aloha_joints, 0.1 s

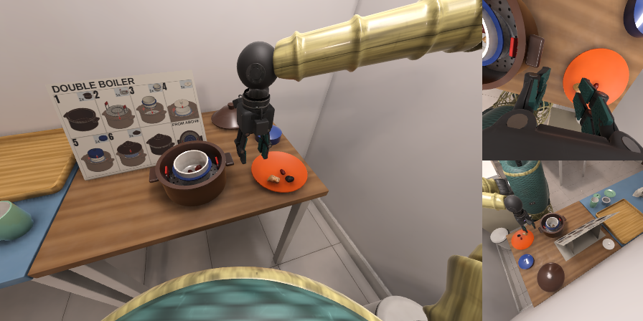R joints 134 35 67 125 -58 -74 61, 525 -40 119, 0 1 -100, 30 -96 0, 54. Torso joints 411. Head -1 44. Camera 132 -2 463, 72 -1 -69, -1 -100 0
[2.338, 0.614, 1.164, 2.189, -1.018, -1.299, 1.069, 0.48, 0.411, -0.013, 0.767]

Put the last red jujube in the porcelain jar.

[2.334, 0.711, 1.114, 2.231, -1.073, -1.315, 1.025, 0.48, 0.410, -0.013, 0.767]
